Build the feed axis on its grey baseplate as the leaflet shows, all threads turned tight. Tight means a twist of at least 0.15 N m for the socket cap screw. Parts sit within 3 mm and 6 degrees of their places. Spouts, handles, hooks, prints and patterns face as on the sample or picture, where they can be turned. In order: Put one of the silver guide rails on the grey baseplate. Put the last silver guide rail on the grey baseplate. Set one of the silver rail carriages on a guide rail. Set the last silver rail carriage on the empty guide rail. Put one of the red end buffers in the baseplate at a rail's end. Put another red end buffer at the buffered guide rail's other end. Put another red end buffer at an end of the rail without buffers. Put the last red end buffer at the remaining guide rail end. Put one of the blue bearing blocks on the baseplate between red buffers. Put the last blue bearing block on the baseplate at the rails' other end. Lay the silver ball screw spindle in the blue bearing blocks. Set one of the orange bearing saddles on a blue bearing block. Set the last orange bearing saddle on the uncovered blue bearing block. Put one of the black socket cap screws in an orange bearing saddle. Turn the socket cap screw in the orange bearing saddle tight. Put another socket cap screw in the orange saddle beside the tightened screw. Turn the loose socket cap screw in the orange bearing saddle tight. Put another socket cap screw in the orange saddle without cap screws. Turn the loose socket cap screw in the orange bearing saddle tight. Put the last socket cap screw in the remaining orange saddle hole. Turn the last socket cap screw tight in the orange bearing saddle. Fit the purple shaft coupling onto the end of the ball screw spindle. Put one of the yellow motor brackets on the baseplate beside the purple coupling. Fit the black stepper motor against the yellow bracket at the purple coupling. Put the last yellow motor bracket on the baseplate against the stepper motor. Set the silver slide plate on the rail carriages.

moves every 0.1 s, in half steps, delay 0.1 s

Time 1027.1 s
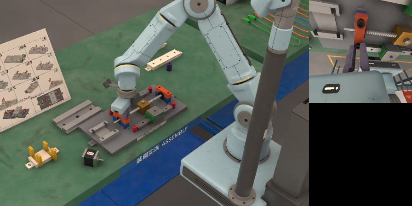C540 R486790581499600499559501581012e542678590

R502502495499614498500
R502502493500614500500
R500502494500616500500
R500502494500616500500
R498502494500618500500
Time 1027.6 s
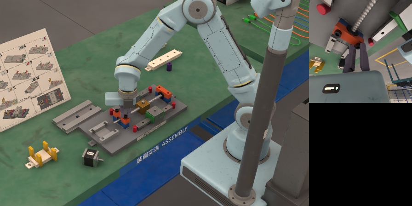C540 R486790580499600499600501496012e540676580

R496502495499616498500
R496502495499614498500e487500456
R494502496499616498500
R495502498499616498500
R495502498500618500500
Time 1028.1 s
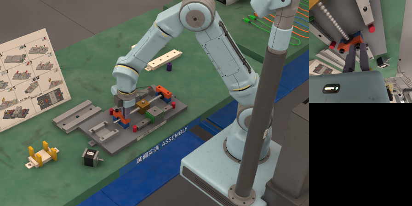C540 R485790579499600499541500409012e537675569

R496502499500616500500
R496502499499614498500
R496502501497616499500
R497502503497616499500e483512457
R497502503499614498500
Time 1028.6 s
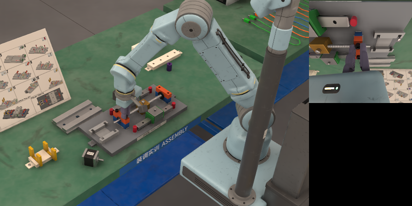C540 R484790579499600500435499424012e534677559

R499504503499616498500
R499504504497616499500
R501504504497614499500
R501504504499616498500
R503504503499614498500
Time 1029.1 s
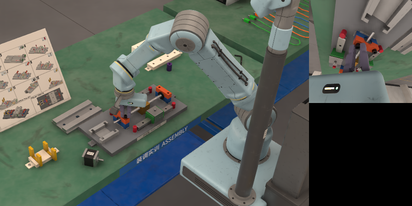C540 R484790581500600500406500535011e529681544

R503504501500598500500e484524455
R503504501500578500510
R500504500500542500507
R500504500500510500500
R497504499498470501500
